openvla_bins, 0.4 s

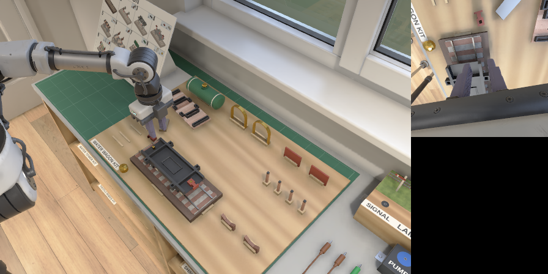R -137 -22 962, 5 66 75, 69 -57 45, 28. Base. Camera 817, -5 -66 -75

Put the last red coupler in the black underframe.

107 122 177 128 124 124 66 128 128 128
